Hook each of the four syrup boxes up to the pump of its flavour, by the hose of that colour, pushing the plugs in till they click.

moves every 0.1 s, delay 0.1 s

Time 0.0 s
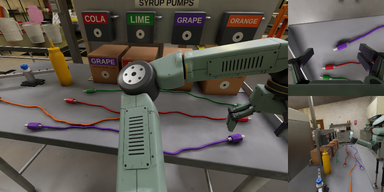C535 R584581318500600500403500525120e498545327

hold
R500497500
R500490500e500491500
R500483500e500482500
R500480500e500479500
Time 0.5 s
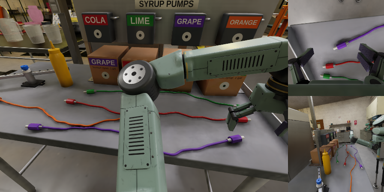C535 R584580318500600500403500525120e498546327

R500483500e500482501
R500491500e500490501
hold
hold
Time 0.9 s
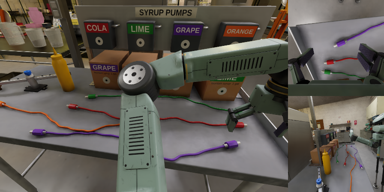C535 R584582318500600500403500525120e498545327

hold
R500499500
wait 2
R500500498499499499500
R500501495497497498500
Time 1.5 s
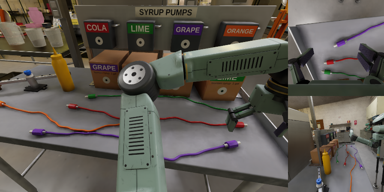C535 R584581318501600500403500525120e498545327

R500502492495495498500e494500499
R500502490493493497500e492498498
R500501486492490496500e489500499
R500500483489488496500e488502499
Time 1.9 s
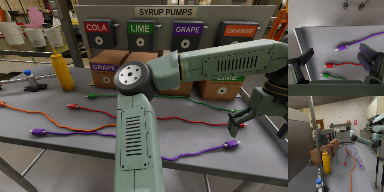C535 R584582314505600492401506516120e495545327

R501499480487486495500e487503499
R501498478485484495500e483502498
R501495475482482496500e481502497
R501492473479479496500e479503496
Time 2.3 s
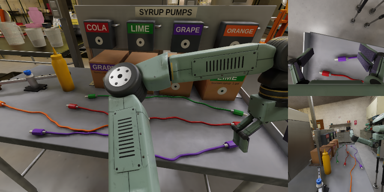C535 R585581304517595472402514488120e487546326

R502488472476476497500e476504496
R503483472473474498500e475504495
R503479473471473500500e474504493
R504474474467470501500e471505491
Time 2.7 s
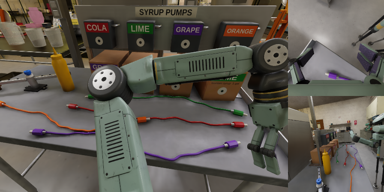C535 R586575293532581451412507453120e480546324

R505468477464469503500e470505490
R505463482460468505500e469506489
R505461489457469507500e469507487
R505458497454468508500e468508485
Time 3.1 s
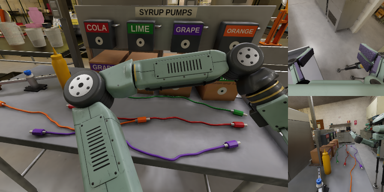C535 R588562284556552435443467425120e467548319

R504455506449468509500e466508482
R503454515445469510500
R500457525442471510500
R497461533440473508500
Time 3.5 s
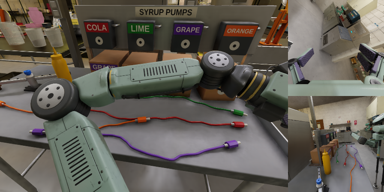C535 R590540289584509446487407465120e450550309

R492466540438475506500e470514478
R488474542441479504500e473514479
R485482543443482502500e477517482
R483489541445485500500e480521486
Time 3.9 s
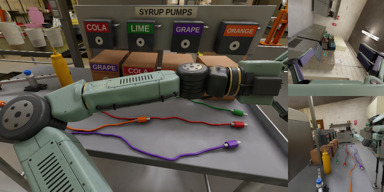C535 R586529304596484477495408540120e441554302

R481496536450488499500e483523488
R481503531453490499500e484525490
R481510527455492500500
R480518525456492502500e488525491
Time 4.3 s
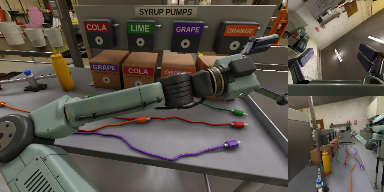C535 R578529319597478509483460590120e433562296

R479525526458490505500e488524491
R476535530459488509500e491516489
R471538534464485513500e491505486
R465536536471483516500e492496485
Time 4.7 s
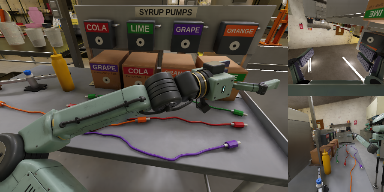C535 R568541332595500532468516593120e428572292

R459533537476481518500e494488485
R454528536481481519500e497483487
R449523533484480519500e497481487
R444519529485480519500e498478486
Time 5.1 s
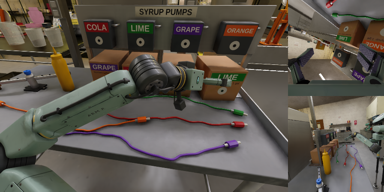C535 R549554347578537550438533571120e425569285

R444514522486481518500e499479488
R442511516486480517500e500479488
R443507510487481516500e501478488
R445503504488483515500e501481489
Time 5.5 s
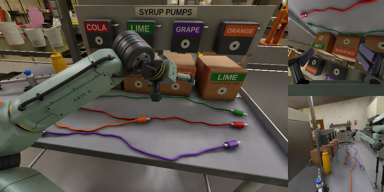C535 R525560355550565557414528543120e424562280

R448501499488484513500e502482490
R453499495489485512500e502483491
R456497493490486511500e503484492
R461496491490487510500e502486492
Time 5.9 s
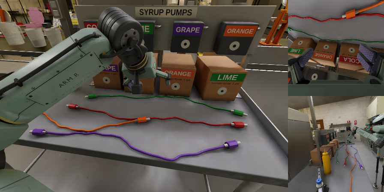C535 R503561353524581553403517518120e424555275

R466495490491488509500e503486493
R470494489493490508500e503488494
R474494489493492506500e502491495
R478494490494493505500e502492496
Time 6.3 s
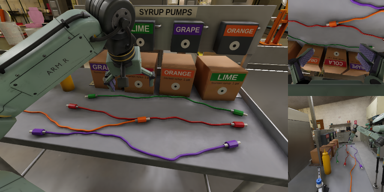C535 R489559348506589544400507501120e425550272

R483495492495494505500e502493497
R487496493496495504500e502494497
R491497495497496503500e501496498
R494499497
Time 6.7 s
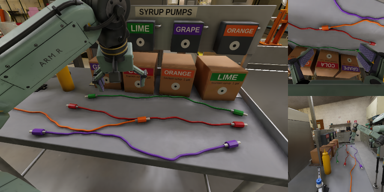C535 R482557345498592538400501492120e426547270

hold
hold
hold
R498501503500498500460
R495503506500495500460
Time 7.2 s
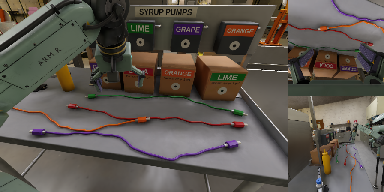C535 R481557344497593537400500491120e426547270

R490506511500490500460
R485509516500486500460
R482511519500484500460
R481512521500482500460
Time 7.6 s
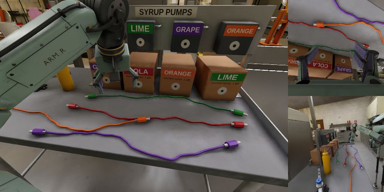C535 R477559349492593536403500477096e426546271

R481512521501482500460
R481512521501482501462e504500511
R481512521500482501500e505499512
R480513522500481500500
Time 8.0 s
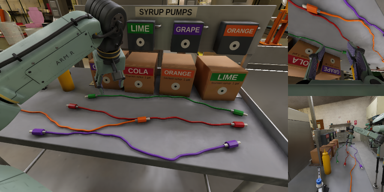C535 R468564358482593533412500453060e428545274

R480512521501481500500
R480512521501482501500
R481512521501482501500
R481512521500482500500
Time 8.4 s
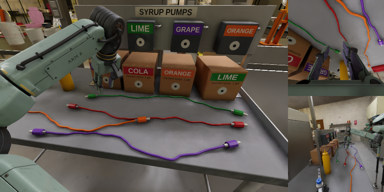C535 R460570367474593527429500430040e431545280

R481512521500482500500e509498516
R481513521501481501500
R482512521501482501500
R481513521500482500500
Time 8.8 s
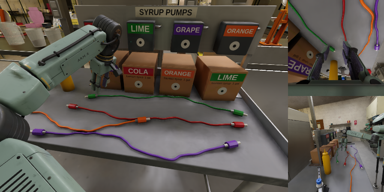C535 R451575377467593518451500413040e435545287

R481513521500482500500
R481512521501482501500
R481512521501482501500
R481512521501482500500e518506524
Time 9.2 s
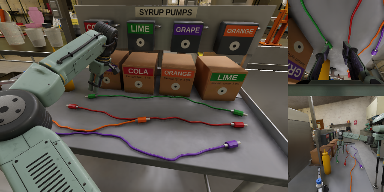C535 R442581387463593507480500402040e442549300

R482512521501482500500e520506525
R484511519501484501500
R486510517500486501500
R488508514500489501500
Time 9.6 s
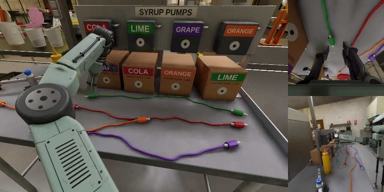C535 R435586394462593499503500400040e448551308

R492505509501493500500
R496503505501496500500
R498501502
hold
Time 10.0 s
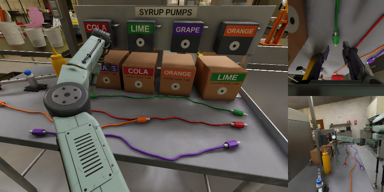C535 R431589399463593494516500401040e455554315

hold
hold
hold
R500504500
R501509500
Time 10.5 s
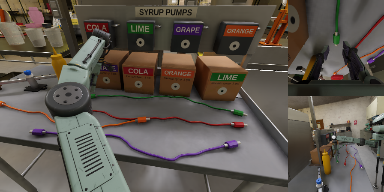C535 R431589399462592494516500401040e455554315

R501517500
R501522500
R501523500
R501519500
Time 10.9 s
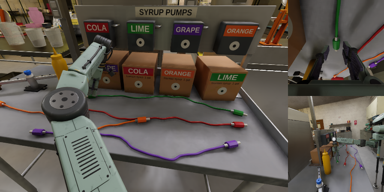C535 R432596399462592494516500401040e452557314

R501513500500500499500e497503499
R501508500
R500503500
hold
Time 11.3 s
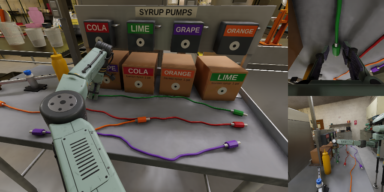C535 R432601399463593494516500401040e450559313

hold
R500500500500500500460
hold
hold
hold
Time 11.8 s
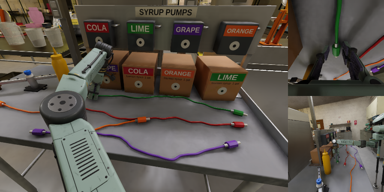C535 R432602399463593494516500401035e450559313

hold
hold
hold
hold
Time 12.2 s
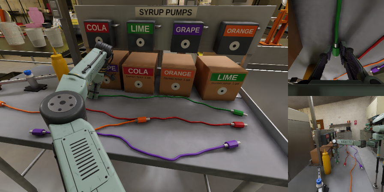C535 R432602399463593494516500401024e450559313

hold
hold
R500493500
R501485500500501500500
